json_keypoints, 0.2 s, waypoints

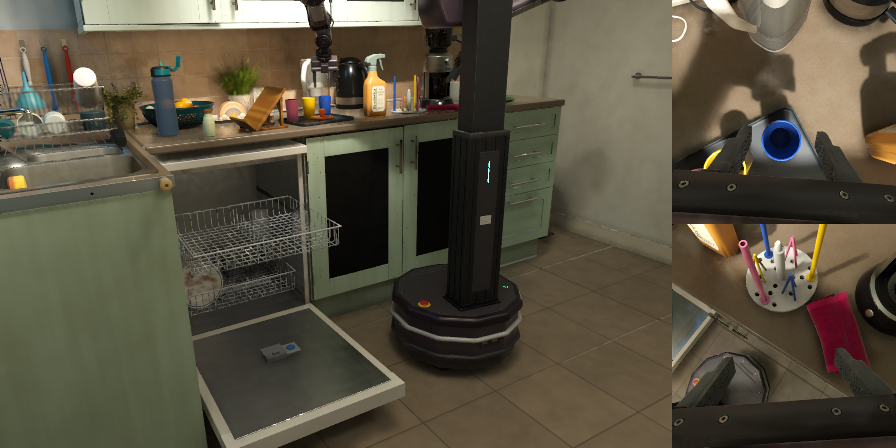R 402 -195 1060, 35 36 -87, 72 -70 0, 110. L 562 345 1057, 44 -12 -89, -27 -96 0, 70. Base. Camera -1645 1081 1219, 89 -31 -33, -34 -94 -3
{"right": {"points": [359.9, -238.1, 1163.7, 355.0, -149.5, 1059.9, 448.3, -240.0, 1059.7]}, "left": {"points": [509.8, 359.4, 1163.7, 550.5, 301.3, 1057.0, 574.3, 387.7, 1056.6]}, "base": [0.0, 0.0, 0.000]}

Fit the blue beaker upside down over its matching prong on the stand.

{"right": {"points": [360.4, -238.3, 1163.5, 355.4, -149.7, 1059.8, 448.8, -240.2, 1059.5]}, "left": {"points": [510.0, 361.6, 1146.5, 550.7, 303.6, 1039.8, 574.5, 389.9, 1039.6]}, "base": [-0.1, 0.0, 0.000]}
